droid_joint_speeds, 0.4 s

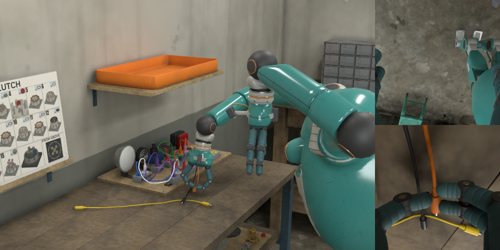R joints 93 57 -84 99 85 -62 -122, 518 -125 22, 11 18 -98, -99 -7 -12, 5, tips 0 -14 130, 12 7 130, -12 8 132. L joints 114 126 -59 134 -50 107 -48, 233 371 325, 0 0 -100, 0 -100 0, 126, tips 0 75 145, 12 -74 147, -12 -74 147. Torso joints 443. Base. Camera 77 1616 752, 25 -93 -26, -97 -26 0

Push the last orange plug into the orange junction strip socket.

[0.05, 0.15, 0.04, 0.32, -0.02, -0.07, 0.19, 1.00, 0.000, 0.003, -0.002, 0.000, -0.003, -0.002, 0.000, -0.003, -0.003, 0.00, 0.00, 0.00, 0.00, 0.00, 0.00, 0.00, 0.00, 0.000, 0.000, 0.000, 0.000, 0.000, 0.000, 0.000, 0.000, 0.000, 0.000, 0.000, 0.000, 0.000]
